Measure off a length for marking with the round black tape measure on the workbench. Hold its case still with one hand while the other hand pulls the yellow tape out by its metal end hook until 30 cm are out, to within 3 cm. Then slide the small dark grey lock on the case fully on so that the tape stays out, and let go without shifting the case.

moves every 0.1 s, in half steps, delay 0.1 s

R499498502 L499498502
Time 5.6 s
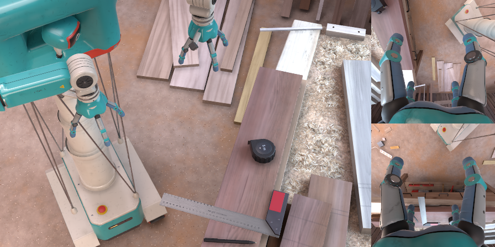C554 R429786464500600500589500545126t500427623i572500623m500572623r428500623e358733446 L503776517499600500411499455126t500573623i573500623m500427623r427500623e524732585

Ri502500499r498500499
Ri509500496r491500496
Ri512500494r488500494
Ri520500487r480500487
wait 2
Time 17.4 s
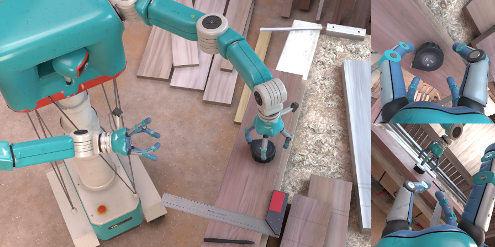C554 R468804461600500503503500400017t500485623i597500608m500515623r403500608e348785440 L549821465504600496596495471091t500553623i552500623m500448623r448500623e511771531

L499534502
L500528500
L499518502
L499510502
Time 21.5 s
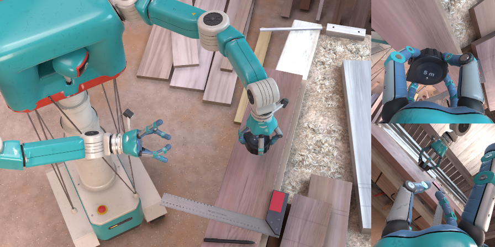C554 R477806460600500502502500400017t500485623i597500608m500515623r403500608e355788444 L542816464504600497600495494066t500529622i540500623m500450623r465500623e512767532

R546502497 L421454489500454500500
R540502499 L421470489500458500500
R534502498 L429482491500464500500
R525502498 L450490494502476501500
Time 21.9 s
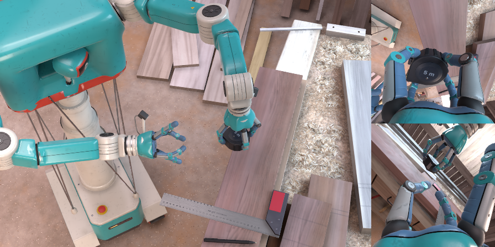C554 R487807460600500502502500400017t500485623i597500608m500515623r403500608e363792449 L526806461506600498596495527066t500529622i540500623m500450623r465500623e512762533

R515500501 L469494496501486503500
L485496499499492502500t500480492m501536492
Lm501536492
Lm501536492
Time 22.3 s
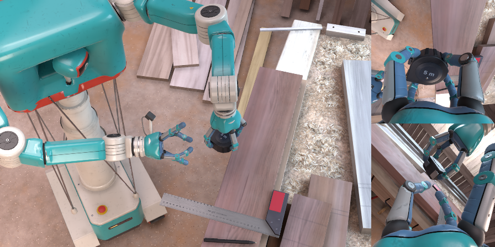C554 R491807459600500502502500400017t500485623i597500608m500515623r403500608e367795452 L518805460505600499592495540066t500529622i540500623m500450623r465500623e511762532

Lm501536492
R501496503 Lm502536492
R509494504 Lm502536492
R518490508 Lm502536492
R532486511 Lm502536492
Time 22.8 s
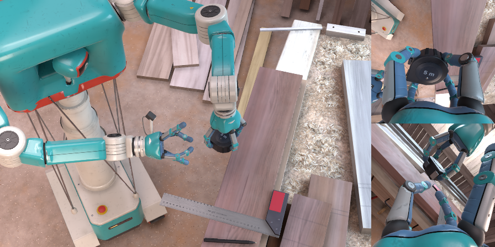C554 R493807459600500502502500400017t500485623i597500608m500515623r403500608e369795453 L518805460505600499592495540066t500529622i540500623m500450623r465500623e511762532

R540486510 Lm502536492r530499488
R538490509 Lm502536492r530499488
R531494505 Lm502536492r530499488
R518496504 Lm502536492r530499488
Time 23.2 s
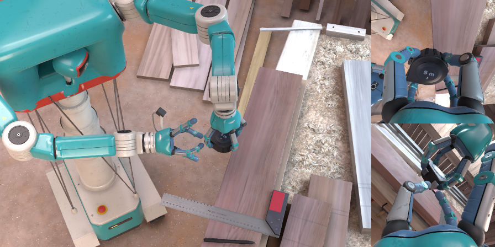C554 R500805461600500502502500400017t500485623i597500608m500515623r403500608e374797458 L518806460505600499592495540066t500529622i540500623m500450623r465500623e511762532

R510496502 Li466499488m502536492r530499488
Li466499488m502536492r530499488
Li466499488m502536492r530499488
Li466499488m502536492r530499488
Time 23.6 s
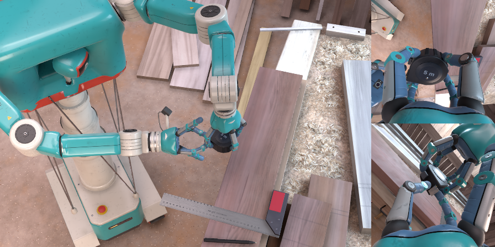C554 R503805461600500502502500400016t500485623i597500608m500514623r403500608e377800462 L518805460505600499592495540066t500530622i540500623m500450623r465500623e511762532

Rt500504500m500496500 Li466499488m502536492r530499488
Li466499487m502536491r530499488
Rt500504500m500495500 Li466499487m503536491r530499488
Rt500504500m500501500 Li466499487m503536491r530499488
Rt500504500 Li466499488m503536492r530499488
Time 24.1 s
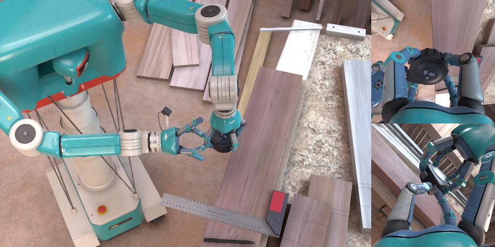C554 R503805461600500502502500400010t500489623i597500608m500512624r403500608e377799462 L518805460505600499592495540066t500530622i540500623m500450623r465500623e511762532

Rt500505497i499500501m500490495r501500501 Li466499488m503536492r530499488
Ri497500503m500488495r503500503 Li466499488m503536492r530499488
Ri496500503r504500503 Li466499487m503536491r530499488
Lt500480492i466499487m503535491r530499488
Rm500492496 Li466499487m503535491r530499488
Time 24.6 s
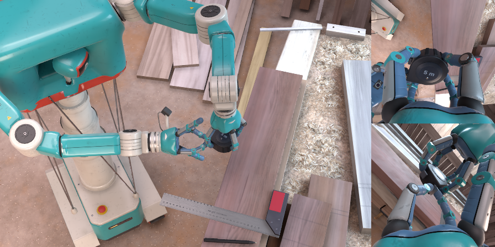C554 R503805461600500502502500400005t500491622i593500611m500509622r407500611e377799462 L518806460505600500592495540066t500530622i540500623m500450623r465500623e511762532

Ri498500501r502500501 Li466499488m503535492r530499488
R498496508 Li466499488m503535492r530499488
R495496511 Li466499488m503535492r530499488
R490496517 Li466499487m503535491r530499488
R483496523500496500500t500502499 Li466499487m503535491r530499488
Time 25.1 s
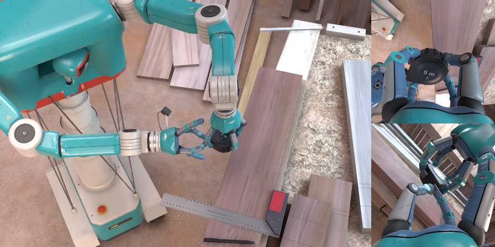C554 R503805461600500502502500400003t500493621i591500612m500509622r409500612e377798461 L518806460505600500592495540066t500530622i540500623m500450623r465500623e511762532

R475496530500492500500t500502499m500491495 Li466499487m503535491r530499488
R466496535500488500500t500503499i500500501m500490495r500500501 Li466499487m504535491r530499488
R458496542500482500500t500503499m500489494 Li466499487m504535491r530499488
R450498550500476500500t500504498i498500502m500488493r502500502 Li466499487m504535491r530499488
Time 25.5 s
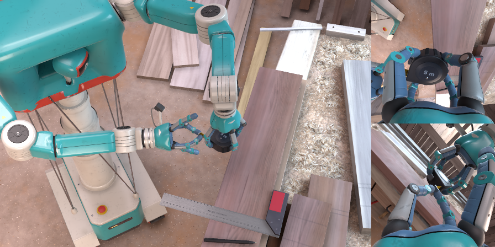C554 R498805467600500507507500400000t500495620i591500612m500508622r409500612e373795456 L518806460505600500592496539066t500530622i540500623m500450623r465500623e511762532

R446496554500472500500t500504497m500487492 Li466499487m504535491r530499488
R442496559500470500500t500505497i499500501m500486491r501500501 Li466499487m504535491r530499488
R439496560500470500500t500505497i499500501m500485491r501500501 Li466499487m504535491r530499488
R439496560500472500500t500506497m500484491 Li466499487m504535491r530499488
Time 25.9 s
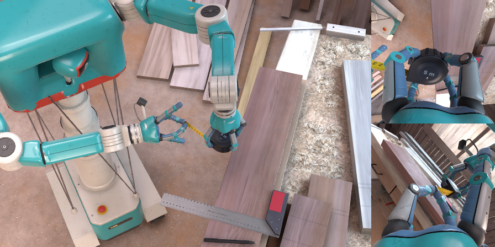C554 R484805480596500529529500404000t500496620i590500614m500507621r410500614e360805451 L518806460505600500592496539066t500530622i540500623m500450623r465500623e511762532

R440496562500474500500t500507496i500500499m500484490r500500499 Li466499487m504535491r530499488
R440496562500476500500t500509494m500483489 Li466499487m504535491r530499488
R440496562498484499500t500511493i501500499m500482488r499500499 Li466499487m504535491r529499488
R439494564499492497500m500482487 Lt500481492i466499487m504535491r529499488
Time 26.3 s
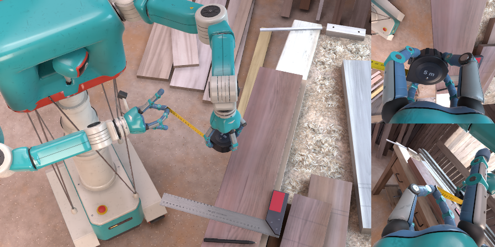C554 R471805493589500546546500411000t500495620i587500616m500505621r413500616e352808448 L518806460505600500592496539066t500530622i540500623m500450623r465500623e511762532

R438492566t500512492i502500498m500481486r498500498e487402461 Li466499487m504535491r529499488
R438494566t500513491m500480485e500396471 Li466499487m504535491r529499488
R442496559m500479484e503420484 Li466499487m504535491r529499488
R447498552t500514490i502500498m500478483r497500498 Li466499488m504535492r529499489
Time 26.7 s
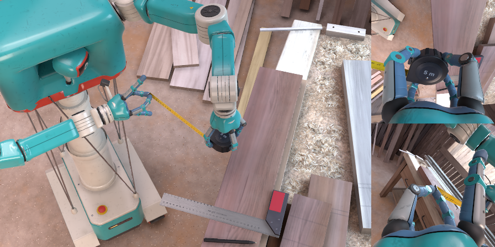C554 R457805506588500547547500412000t500496620i586500617m500505621r414500617e351788442 L518805460505600500592496539066t500530622i540500623m500451623r465500623e511762532

R459498540500500500500t500515489m500477482r497500498 Li466499488m504535492r529499489
R474496527m500476481r498500498 Li466499487m504535491
R485496517t500516488i503500498m500475480 Li466499487m504535491
Rt500517487m500474479 Li466499487m505535491
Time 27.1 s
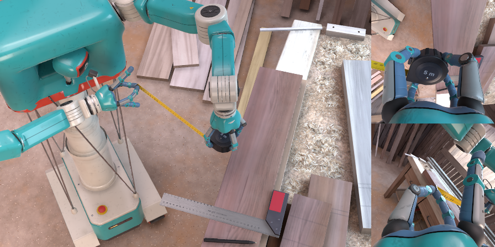C554 R449805513588500547547500412000t500496620i584500618m500505621r413500616e351783441 L518805460505600500592496539066t500530622i540500623m500450623r465500623e511762532

Rm500473478r504500503 Lm505535492r529499489
Rt500518486i501500499m500472477r506500503 Lm505535492r529499489
Rt500518485m500471475r505500503 Lm505535492r529499489
R502498505 L503496504m505535492r529499489
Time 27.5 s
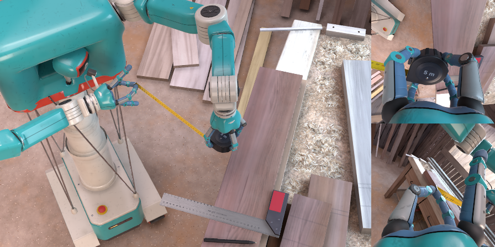C554 R449805514588500547547500412000t500497620i586500617m500505621r415500617e351783441 L518805460505600500592496539066t500530622i540500623m500450623r465500623e511762532

R510500507t500519484m500470473r504500502 L511498505m505535492r529499489
R522506510t500520483i502500498m500469471 L523504508m505535492r529499489
R536514517 L538512513m505535492r529499489
R548522520t500521482m500467469r503500501 L549520518m505535492r529499489
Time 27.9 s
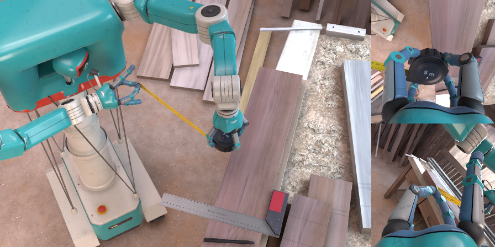C554 R453806515588500547547500412000t500497619i582500619m500505621r421500620e356785444 L522807461505600500592496539066t500530622i540500623m500450623r465500623e512763533

R553530523 L556530522m505535492r529499489
R552542522 L552540520i466499487m505535491r529499489
R548552520i503500498m500467468r501500501 L547548518m505535492
R537556515 L538552513m505535491
